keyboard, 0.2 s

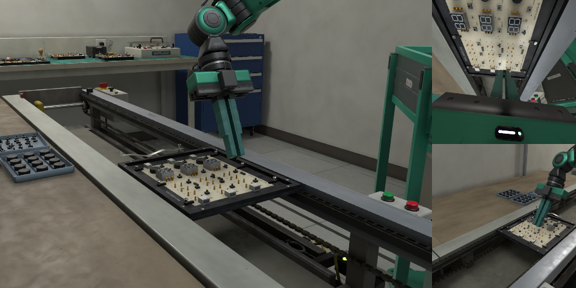R 40 251 839, 22 88 -42, 88 1 48, 7. Camera 322, 0 27 96, 100 -1 0

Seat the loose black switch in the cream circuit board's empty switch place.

> d18 f19 w23 q4 x1
